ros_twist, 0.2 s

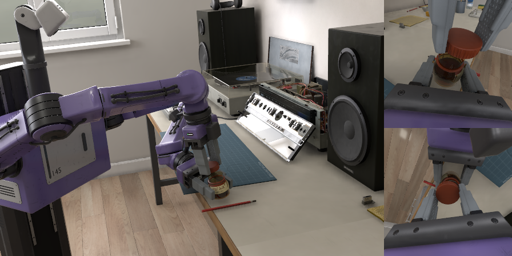R 557 71 104, 11 10 -99, 5 99 11, 44. L 574 82 38, 92 -31 -25, -35 -92 -15, 53. Camera 1104 -864 551, -51 81 -30, 86 51 -8

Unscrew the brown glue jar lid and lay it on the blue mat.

right_twist: {linear: {x: -0.001, y: -0.002, z: 0.020}, angular: {x: -0.02, y: 0.15, z: -0.59}}
right_gripper: {position: 0.034}
left_twist: {linear: {x: 0.114, y: 0.110, z: 0.015}, angular: {x: -0.10, y: 0.11, z: 0.11}}
left_gripper: {position: 0.043}
